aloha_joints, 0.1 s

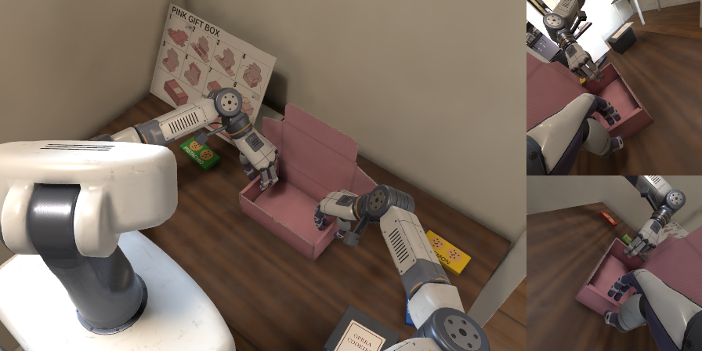R joints 64 19 -84 68 102 -51 -56, 563 28 827, 0 6 -100, -3 100 6, 25, tips 15 27 124, 24 67 125, 6 67 125, -10 40 66, -22 39 60. L joints 40 40 -38 71 91 -80 -78, 556 254 825, 0 -5 -100, -3 100 -5, 25, tips 15 -27 124, 24 -66 125, 6 -67 125, -10 -40 66, -22 -40 59. Torso joints 725. Base. Camera -14 -301 1866, 45 42 -79, 67 -74 -1
[0.695, 0.693, -0.671, 1.242, 1.581, -1.393, -1.357, 0.26, 0.015, -0.027, 0.124, 0.024, -0.066, 0.125, 0.006, -0.067, 0.125, -0.010, -0.040, 0.066, -0.022, -0.040, 0.059, 1.125, 0.325, -1.467, 1.185, 1.773, -0.898, -0.978, 0.26, 0.015, 0.027, 0.124, 0.024, 0.067, 0.125, 0.006, 0.067, 0.125, -0.010, 0.040, 0.066, -0.022, 0.039, 0.060, 0.725, 0.000, 0.000, 0.000]

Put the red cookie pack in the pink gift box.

[0.689, 0.695, -0.670, 1.246, 1.580, -1.389, -1.359, 0.26, 0.015, -0.027, 0.124, 0.024, -0.066, 0.125, 0.006, -0.066, 0.125, -0.010, -0.040, 0.066, -0.022, -0.039, 0.059, 1.124, 0.331, -1.469, 1.200, 1.767, -0.894, -0.967, 0.26, 0.015, 0.026, 0.125, 0.024, 0.066, 0.126, 0.006, 0.066, 0.125, -0.010, 0.041, 0.066, -0.021, 0.039, 0.060, 0.725, 0.000, 0.000, 0.000]
